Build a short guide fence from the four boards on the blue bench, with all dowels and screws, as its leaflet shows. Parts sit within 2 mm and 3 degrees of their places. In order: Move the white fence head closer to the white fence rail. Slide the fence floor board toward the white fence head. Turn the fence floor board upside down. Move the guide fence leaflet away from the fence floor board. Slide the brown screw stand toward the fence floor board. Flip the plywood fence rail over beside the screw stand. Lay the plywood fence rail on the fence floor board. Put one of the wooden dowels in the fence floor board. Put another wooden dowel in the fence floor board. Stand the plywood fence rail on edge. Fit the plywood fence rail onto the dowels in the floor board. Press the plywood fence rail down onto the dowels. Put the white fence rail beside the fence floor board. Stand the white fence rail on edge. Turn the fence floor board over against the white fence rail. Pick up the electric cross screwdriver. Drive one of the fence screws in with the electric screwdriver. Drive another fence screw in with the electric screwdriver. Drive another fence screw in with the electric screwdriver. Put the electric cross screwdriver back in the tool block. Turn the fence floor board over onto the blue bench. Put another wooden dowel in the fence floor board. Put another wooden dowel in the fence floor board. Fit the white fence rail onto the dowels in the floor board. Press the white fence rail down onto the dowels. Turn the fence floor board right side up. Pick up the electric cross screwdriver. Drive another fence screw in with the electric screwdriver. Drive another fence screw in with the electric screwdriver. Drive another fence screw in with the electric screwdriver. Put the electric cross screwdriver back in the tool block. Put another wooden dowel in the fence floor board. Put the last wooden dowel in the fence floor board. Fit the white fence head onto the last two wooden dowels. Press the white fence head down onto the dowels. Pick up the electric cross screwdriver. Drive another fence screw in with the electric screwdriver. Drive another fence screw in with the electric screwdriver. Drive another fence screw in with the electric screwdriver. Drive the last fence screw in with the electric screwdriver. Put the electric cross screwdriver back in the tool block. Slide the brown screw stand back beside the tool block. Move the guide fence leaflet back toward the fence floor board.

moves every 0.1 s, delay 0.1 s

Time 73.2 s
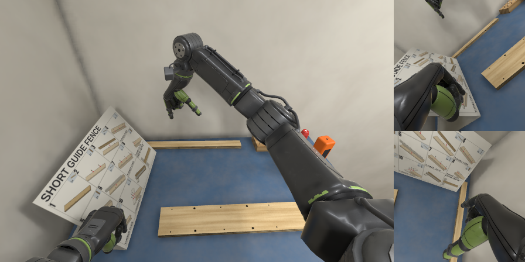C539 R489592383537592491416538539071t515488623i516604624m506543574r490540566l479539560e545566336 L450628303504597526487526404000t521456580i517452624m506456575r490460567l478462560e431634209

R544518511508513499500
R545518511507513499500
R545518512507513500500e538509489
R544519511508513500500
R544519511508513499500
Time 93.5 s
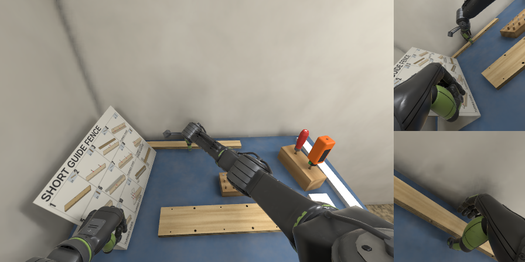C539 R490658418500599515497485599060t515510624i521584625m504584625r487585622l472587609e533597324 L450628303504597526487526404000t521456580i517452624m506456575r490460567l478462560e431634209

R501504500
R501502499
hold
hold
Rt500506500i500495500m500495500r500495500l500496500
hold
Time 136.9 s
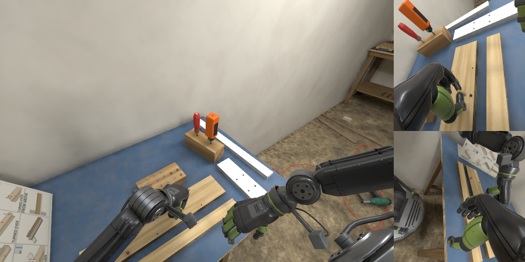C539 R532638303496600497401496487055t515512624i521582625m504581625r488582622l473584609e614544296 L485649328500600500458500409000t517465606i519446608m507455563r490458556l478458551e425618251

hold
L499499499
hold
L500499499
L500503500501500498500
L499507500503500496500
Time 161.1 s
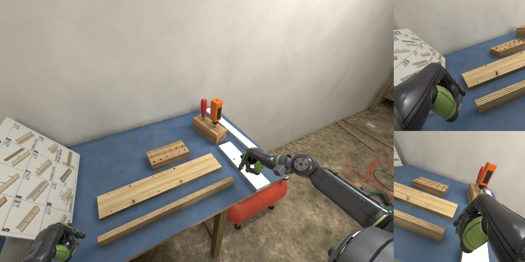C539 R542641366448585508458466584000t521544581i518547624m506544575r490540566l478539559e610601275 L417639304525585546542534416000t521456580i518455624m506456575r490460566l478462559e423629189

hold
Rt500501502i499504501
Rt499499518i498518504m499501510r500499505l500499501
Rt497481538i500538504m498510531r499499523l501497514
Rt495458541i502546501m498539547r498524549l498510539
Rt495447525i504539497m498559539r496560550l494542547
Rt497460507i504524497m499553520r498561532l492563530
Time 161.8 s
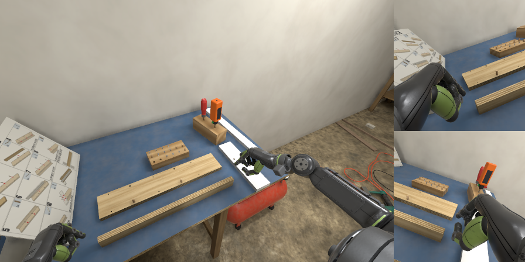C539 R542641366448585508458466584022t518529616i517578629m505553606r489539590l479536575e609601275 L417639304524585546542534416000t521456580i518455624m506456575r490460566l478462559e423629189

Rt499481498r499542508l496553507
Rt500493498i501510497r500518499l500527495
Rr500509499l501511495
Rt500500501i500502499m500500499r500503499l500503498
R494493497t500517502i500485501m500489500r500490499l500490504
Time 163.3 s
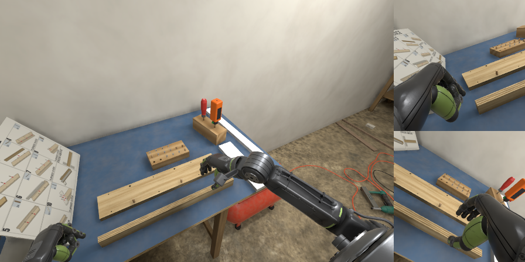C539 R507636349476597504449484584047t515515625i521575625m504578626r487577622l473577609e594612289 L417640304524585546542534416000t521456580i518455624m506456575r490460566l478462559e423629189

R452499478498499487500t501507499i500497500m500498500
R455505479499499489500t500499500i500504500
R460515481499499491500
R470523485499500494500t499494501
R483525491
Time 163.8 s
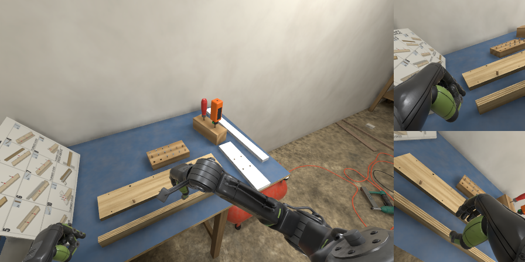C539 R485638338496600501446497584035t515523624i521571625m504573625r487575622l472577609e566622299 L417640304524585546542534416000t521456580i518455624m506456575r490460566l478462559e424629189

R494519495
R499509498
hold
hold
hold
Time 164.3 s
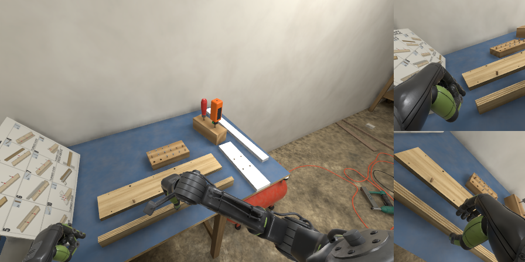C539 R478647335500600500446500584040t515520624i521574625m504574625r487575622l472577609e562624297 L417640304525585546542534416000t521456580i518455624m506456575r490460566l478462559e424629189

hold
hold
R502498499
hold
R502499499
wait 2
R500506498500499500500
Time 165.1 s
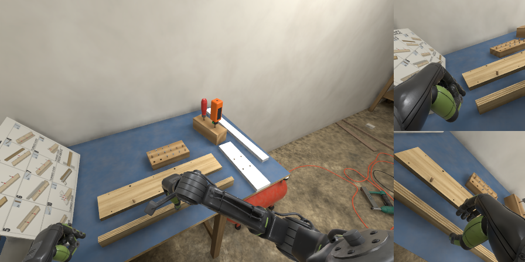C539 R479647335500600500446500584040t515520624i521574625m504574625r487575622l472577609e562624296 L417640304525585546542534416000t521456580i518455624m506456575r490460566l478462559e424629189

R499514497
R499516497500499500500
R500513497500499500500
R500510498
R501508499
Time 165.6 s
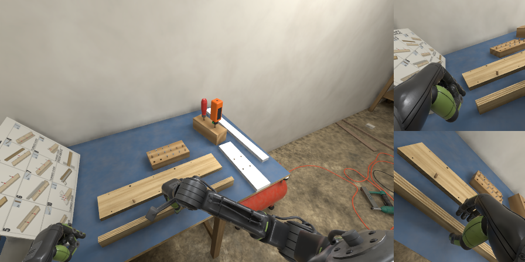C539 R478653334500600500444500583040t515520624i521574625m504574625r487575622l472577609e563625294 L417640304525585546542534416000t521456580i518455624m506456575r490460566l478462559e424629189

R500504499
hold
hold
hold
R501499500t500505500i500496500m500495500r500495500l500496500
hold
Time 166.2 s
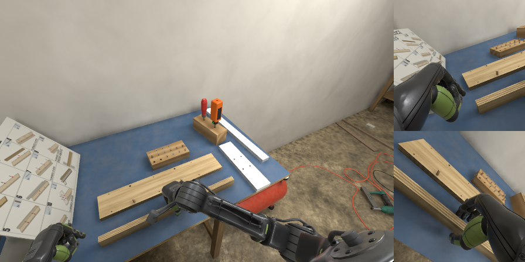C539 R478655334500600500444500583040t515520624i521574625m504574625r487574622l472577609e564625293 L417640304525585546542534416000t521456580i518455624m506456575r490460566l478462559e424629189

Rt500505500m500494500r500495500l500496500
Rt500504500i500496500m500494500r500495500l500495500
Rt500504500m500495500r500495500
Ri500496500m500494499r500495500l500495500
Rt500504500i500496500m500494500r500495500l500495500
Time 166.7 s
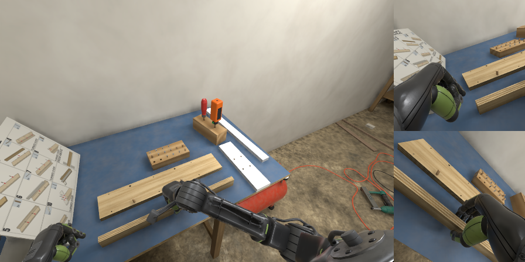C539 R478655334500600500444500583025t515527624i521568625m504565626r487566622l472570609e564625293 L417640304525585546542534416000t521456580i518455624m506456575r490460566l478462559e424629189

Rt500504500m500495500r500495500l500494500
Rt500504500i500496500m500495500r500495500l500494500
Rt500504500i500496500m500500499r500495500l500494500
Rt500499500r500495500l500494500
Rt500499500i500496501r500495500l500494500
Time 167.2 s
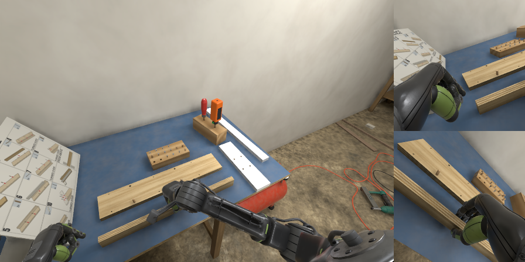C539 R478655334500600500444500583016t515531625i521563625m504561625r487559622l472561610e564625293 L417640304525585546542534416000t521456580i518455624m506456575r490460566l478462559e424629189

Rt501512497i500496499m501496499r501498499l500498500
Rt504536485i500485494m501490497r501496498
Rt508552467i499475486m501485493r501496498
Rt509553462i499470484m501483492r501491496
Rt508552462i498469484m501481491r501490496l501499500
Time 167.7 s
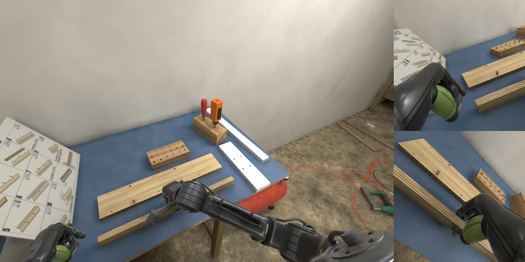C539 R478656334500600500444500583012t516534624i521561625m504560625r488558622l472558610e564625293 L417640304525585546542534416000t521456580i518455624m506456575r490460566l478462559e424629189

Rt508551463i498468483
Rt507551463m498480490
hold
hold
R500494499
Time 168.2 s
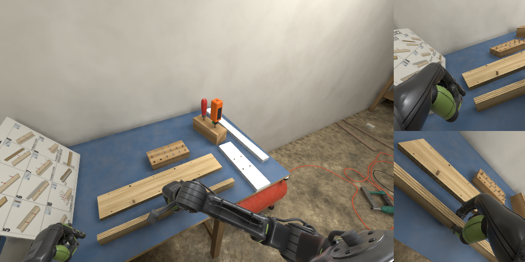C539 R478656334500600500444500583011t518534624i522561625m511560625r488557622l473557610e564625293 L417640304525585546542534416000t521456580i518455624m506456575r490460566l478462559e424629189

R500489499
R500482499m495479489
R501477499
R501483499
hold
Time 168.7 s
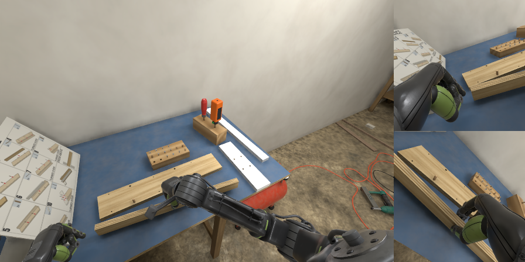C539 R478648334500600500444500583011t518535624i521562625m506559625r488555621l473557610e563625295 L417640304525585546542534416000t521456580i518455624m506456575r490460566l478462559e424629189

Rm499481490
hold
R499498502500499500500
R494495515500497500500t504551463m503484491r501495498
R488492529500494500500
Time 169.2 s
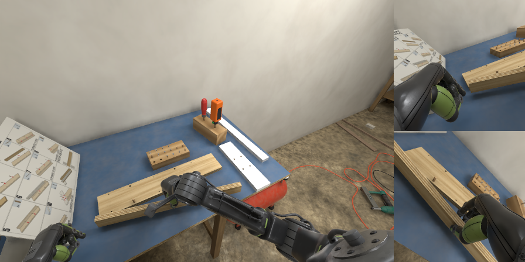C539 R478648335500600500443500582009t520535623i520563625m501556624r488553620l473557610e562624296 L417640304525585546542534416000t521456580i518455624m506456575r490460566l478462559e424629189

R485490535500493500500t502550464i499466482
R485491536501493500500
R487493533501493500500
R490495527500494500500t500550464m500483490
R495497515
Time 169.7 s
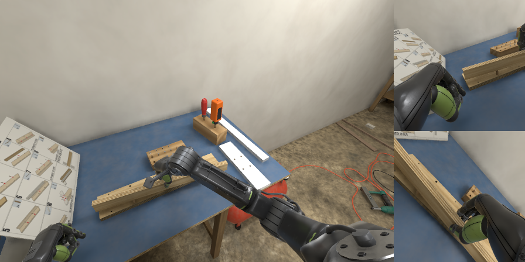C539 R470645353501600500433500575010t521535623i521562625m505557625r488553620l473557610e554618306 L417640304525585546542534416000t521456580i518455624m506456575r490460566l478462559e424629188

R498498504
R500498499i498467483m496480489
hold
R501499499501500500500
R503500497503499499500t501550465i499466482m502483490
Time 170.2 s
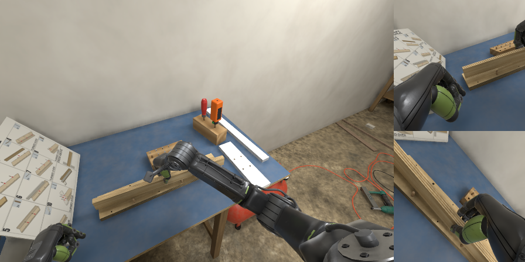C539 R469645356500600500432500574010t519536623i520563625m502557625r488554621l473557610e552617309 L417640304525585546542534416000t521456580i518455624m506456575r490460566l478462559e424629188

R505500495504499498500
hold
R502499498501500499500
hold
Rt499550464i499466481r500496499
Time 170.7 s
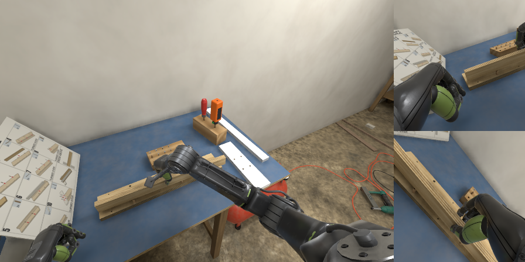C539 R470645355503600504432499573010t519535623i520563625m501557624r488554621l473557610e554618308 L417640304525585546542534416000t521456580i518455624m506456575r490460566l478462559e424629189

R500498499
R499498498499497501500
R498498498498495502500t500550465m504482490
R499498499
hold
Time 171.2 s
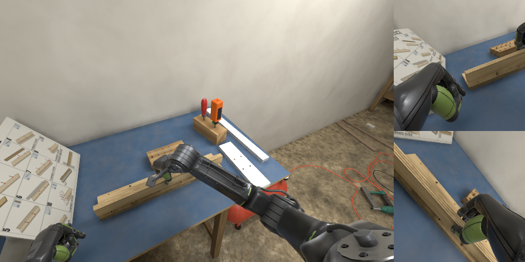C539 R469645355501600502428499570010t518535623i520562625m503558625r487555622l473557610e554617308 L417640304525585546542534416000t521456580i518455624m506456575r490460566l478462559e424629189

R500498499500499500500
hold
hold
R500499499501505499500
R499499498503508499500e494502499
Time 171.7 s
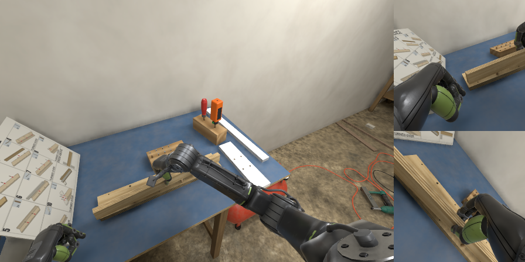C539 R469645355501600502428499570011t518535623i521562625m505559625r487556622l473557610e554617308 L417640304525585546542534416000t521456580i518455624m506456575r490460566l478462559e424629188

R498499497502506499500
hold
hold
hold
R502500500501500500500
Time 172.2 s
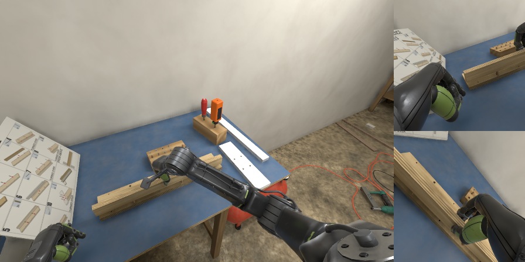C539 R469645354503600504434499575011t518535623i521562625m505559625r487556622l473557610e553618308 L417640304525585546542534416000t521456580i518455624m506456575r490460566l478462559e424629189

R503502501501501499500t500550465i498467482m500480488
R503503500
R501502499
R501503499
R501503499
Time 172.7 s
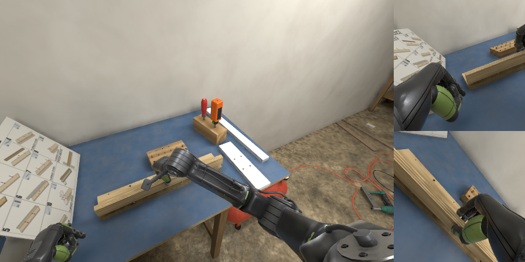C539 R469647355504600505434499575011t517535623i522562625m504559625r487556622l473557610e553618307 L417640304525585546542534416000t521456580i518455624m506456575r490460566l478462559e424629189

R501504500
R501507500
R501508500
R501509500
R501509500
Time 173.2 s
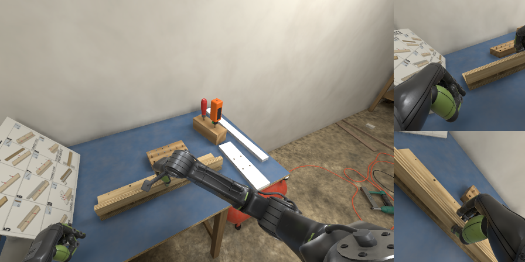C539 R469648355503600506435498576011t517535623i522562625m504558625r487555622l473557610e553618308 L417639305525585546542534416000t521456580i518455624m506456575r490460566l478462559e423629189

hold
hold
R501503500
R501500500t500541478i498475488m501485492r501495498
R500499500t498515495i499491497m501494498r500498499
Rt500499500i500501500m500501500r500501500l500501500
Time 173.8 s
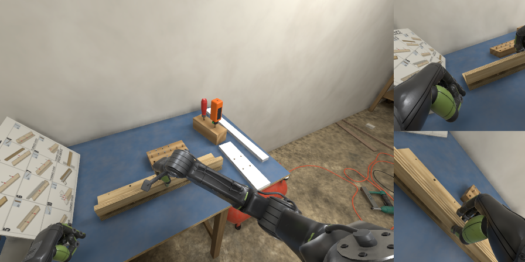C539 R469648355504600505435499576011t518534624i522562625m503558624r487555622l473557610e553618307 L417640304525585546542534416000t521456580i518455624m506456575r490460566l478462559e424629189

Rt499498499i499503500m501504500r500504500l500504500
Rt499496499i500505500m500505500r500506500l500506500
Rt498489500i500512500m500512500r500514500l500511500
R501499499t497489500i500510500m500509500l500509500
Rt498493500i500503500m500506500r500509500l500509500
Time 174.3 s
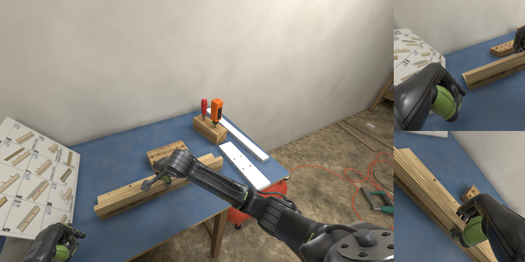C539 R469648355504600505434499575028t517526624i522570625m503567625r487565622l473565610e553618307 L417640304525585546542534416000t521456580i518455624m506456575r490460566l478462559e424629189

R501498499t499499500l500506500
R501492499
R501483500t500502501
R501474500
R500470499
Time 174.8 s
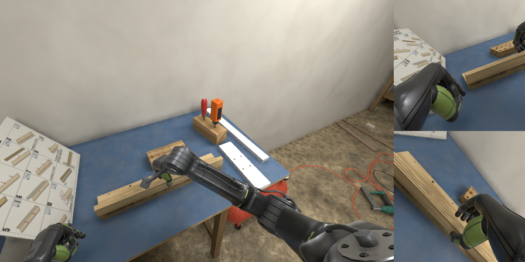C539 R469643355504600505434499575033t515522624i521571625m504570625r487571622l473573610e552618308 L417640304525585546542534416000t521456580i518455624m506456575r490460566l478462559e424629189

R500479499
hold
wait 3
R501499499
Rt515506500i500511501m500505502r500501500
Rt539524493i502535497m500526504r500512502l498504499
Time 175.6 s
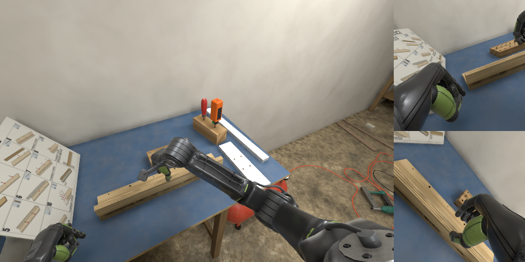C539 R469637355504600505434499575032t515523625i521571625m504570625r487571622l473573610e551615311 L417640304525585546542534416000t521456580i518455624m506456575r490460566l478462559e424629189

Rt550545477i504556486m500551499r498534500l495514498
Rt537559461i505558474m501572479r496561485l490536488
Rt504561455i503534480m501557474r496556479l490541481
Rt487542468i501515487r498534482
Rt492519484i500505495m500506495r499512491
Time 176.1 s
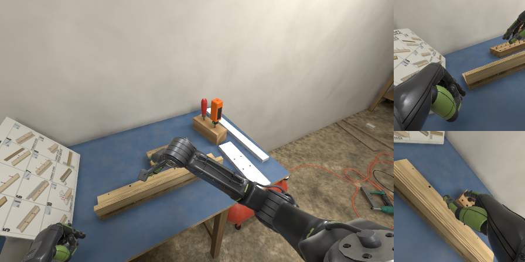C539 R469637355504600505434499575042t571583590i526636605m504643613r484628613l464605600e551615311 L417640304525585546542534416000t521456580i518455624m506456575r490460566l478462559e424629189

Rt494503499i497494506m500491508r500504496l499507493
Rt498486509i491464523m499450522r501479512l500496503
Rt489472513i491430527m500409502r504429512l505460515
Rt478459509i495422515m502409468r506404479l514425498
Rt468457498i499442501m503442452r506425453l515429471
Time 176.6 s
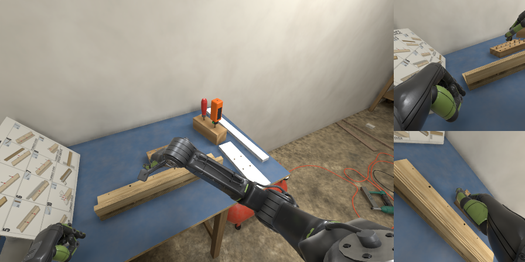C539 R469637355504600505434499575000t554591584i518607623m503601626r484614617l462610596e551615311 L417640304525585546542534416000t521456580i518455624m506456575r490460566l478462559e424629189

Rt475467493r503468452l506458460
Rt485481495i500489497l505489471
Rt494493497i500497499m500499494r500500492
R502499500500500501500t497497498i501496499m500500496r500500497l501500495 L501499501
R510498504500502504500 L503496508499500501500
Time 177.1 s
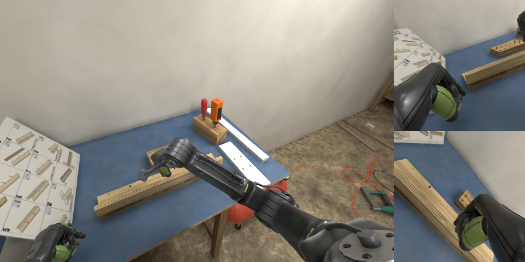C539 R469637355504600505434499575000t523546582i517548624m506543578r490540568l477539562e551615311 L417640304525585546542534416000t521456580i518455624m506456575r490460566l478462559e424629189

R520498509500503508500t499499499 L506494516497499502500
R530498514500505513500i499500500 L509492525496498502500
R536497516499506516500i499501501 L511490531495497502500
R538496517499506516500 L512489534494497502500
R538497518499506516500i500501500 L511489534494498503500
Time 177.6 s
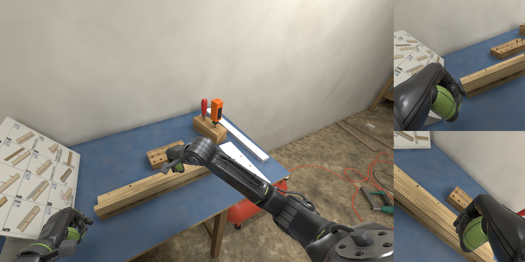C539 R480636360486599504441488580000t521544580i517547624m506543575r490540566l477539560e565617306 L420637314521588542543530415000t521456580i518455624m506456575r490460566l478462559e426632203

R537499517499506516500 L510493532495498503500e496494542
R535502516500506515500 L509498530496498502500e486490534
R527508512500504509500 L506506521e485491520
R517514508i500502501 L503511512e493496508
R508515503 L501513504500500500500
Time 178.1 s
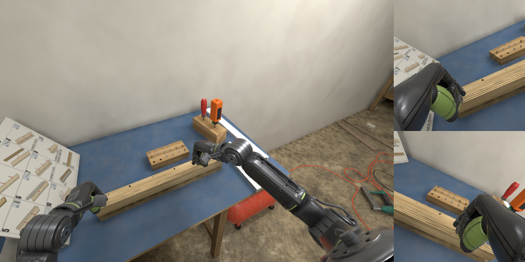C539 R498637370462592506454476586000t521544580i518546624m506543575r490540566l477539560e582616296 L424636331516592535546524414000t521456580i518455624m506456575r490460566l478462559e423629223

R502513500 L500513500
R499511498 L500511498
R499509498 L500509498
R500508498 L500508498
R500511499i499501500 L500511499i499495502
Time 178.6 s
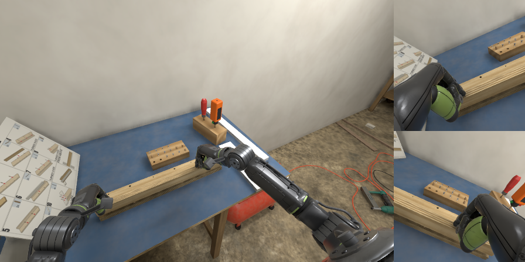C539 R500643371462592506455475586000t521544580i518547624m506543575r490540566l477539560e583616295 L424642332516592535545525414000t521456580i518455623m506456575r490460566l478462559e423630222

R499514499 L500513499i499498501
R500517499 L500516499
R500519499i499502501 L500518499i499497501
R500521499i500501500 L500521499
R500524499i499503501 L500523499i499496501
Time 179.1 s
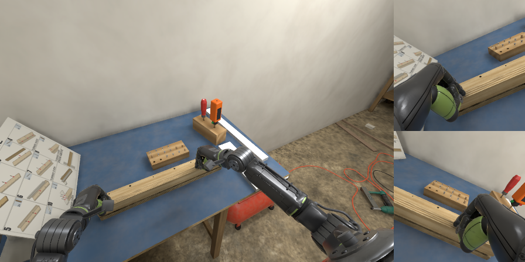C539 R499645373460591508455473585000t521544580i517546624m506543575r490540566l477539560e582617296 L424643334516591537545527415000t521456581i517454624m506456575r490460566l478462559e424630223

R500525499 L499524500
R500525498 L499524500
Ri499502501 Li499497501
Ri499503501
R500523499
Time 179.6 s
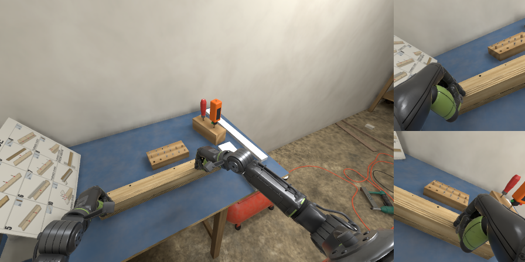C538 R499646374460591509455472585000t521544580i517547624m506543575r490540566l477539560e581618296 L424645335516591538545528415000t521456580i518455624m506456575r490460566l478462559e423631224

Li499495502
hold
Ri499504501
Li499493502
Ri499505501
R500525499i499504501 L500525499
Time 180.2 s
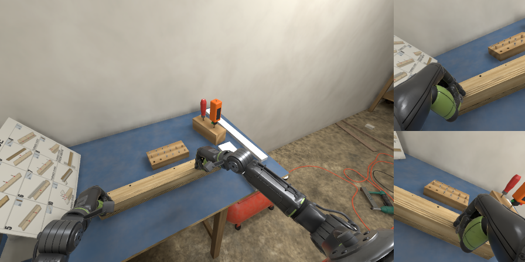C538 R499646374460591509455472585000t521544580i518546624m506543575r490540566l477539560e581618297 L424645335516591538545528415000t521456580i518454624m506456575r490460566l478462559e423631224

R500527499 L500528499i498492502
R501527498i499504501 Li498491503
Ri498507502 Li498490503
Ri499505501 Li498489504
Li498492502
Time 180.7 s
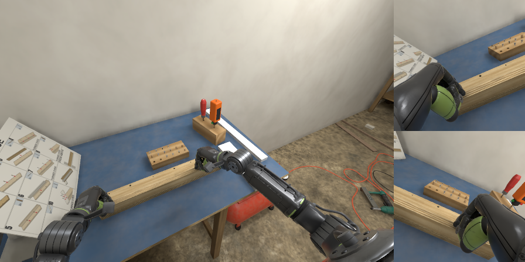C538 R499647374459591509455471585000t521544580i518546624m506543575r490540566l477539560e581618297 L423645335516591539545528415000t521456580i518454624m506456575r490460566l478462559e423631224

R500526499 L500526500
Li499494502
Li498492503
hold
Ri499506502 Li498493502
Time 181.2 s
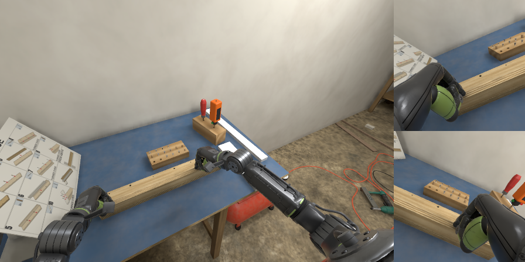C538 R499647374459591509455472585000t521544580i518545623m506543575r490540566l477539560e581618297 L423645335516591539545528415000t521456580i518455624m506456575r490460566l478462559e423631224

R501522498 L500523499i498491503
R501518498i498507502 L500518499
R500513499i498508502 L500513499i498490503
R500507499i498509502 L500507500
R501500499 L499500500
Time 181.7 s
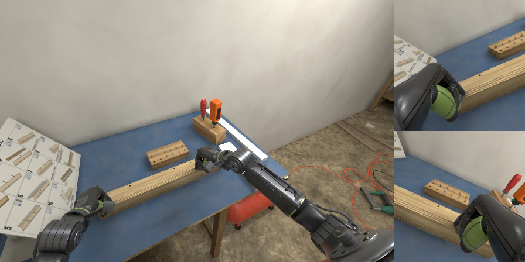C539 R499647373460592508455473585000t521544580i517547624m506543575r490540566l477539560e581618296 L424645334516591537545527415000t521456580i517453624m506456575r490460566l478462559e424631223

R502493500i498509502 L497493499
R508481504 L491480495i499493502
R514470506i499500500 L486471491i500503499
R515471505i500497499 L485472490i501507498
R512478503 L487478491
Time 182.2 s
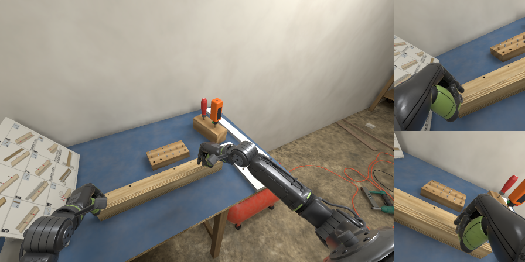C539 R503640373462592506455476586000t521544580i517551625m506543575r490540566l477539560e586614296 L421638330516592535546524414000t521456580i516446626m506456575r490460566l478462559e421629221

R506488502 L492489495
R502495501i500501500
hold
L500499499
Ri500502501
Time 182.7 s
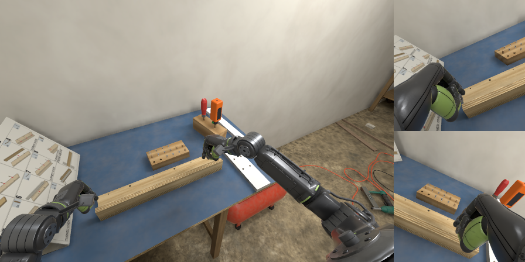C539 R507634374462592506454476586000t521544580i518546624m506543575r490540566l477539560e588611298 L418632329516592535546524414000t521456580i517452625m506456575r490460566l478462559e418628222

Ri500502501
R499499498
R498499498
hold
hold
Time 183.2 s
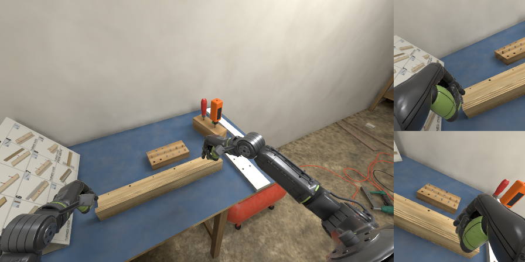C539 R506634374462592506454476586000t521544580i518548625m506543575r490540566l477539560e588611298 L418632329516592535546524414000t521456580i517452625m506456575r490460566l478462559e418628222

hold
Rt500500502i499503501
Rt499499516i498517504m500501511r500499505l501500501
Rt497482537i500532504m498513533r499502526l501498514
Rt495454541i501549499m498544547r498528551l499510538
Rt496448528i503539498m498558539r498556550l495543546
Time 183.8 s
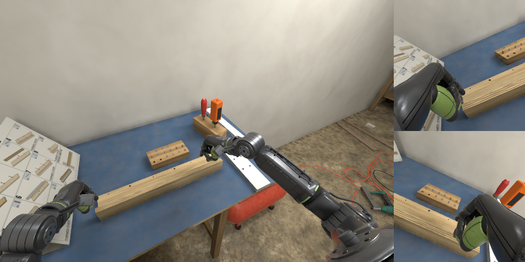C539 R506634374462592506454476586005t519538606i516568629m505548597r489538582l479536568e588611298 L418632329516592535546524414000t521456580i517452625m506456575r490460566l478462559e418628222

Ri504526497m500551518r499557530l493563529
Rt499481498i503514497m500522502r499538506l496555506
Rt499493498i502507498m500509499l500524496
Rr500511498l501508496
Rl500505497
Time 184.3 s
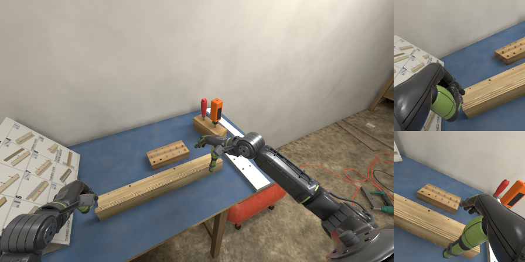C539 R506634374462592506454476586096t515489623i521604625m504604625r488599622l473599605e588611298 L418632329516592535546524414000t521456580i517452625m506456575r490460566l478462559e418628222

R501499499t500510501i500493501m500493500r500495499l499499501
R506499502499504499500t500511501i500488501m500488500r500489500l500489505
R512499505498509499500t500515501i500486501m500488500r500489500l500493504
R517499507497513498500t500512500i500489500m500488500r500488500l500493503
R521499509497516497500t500507501i500498500m500498500r500495500
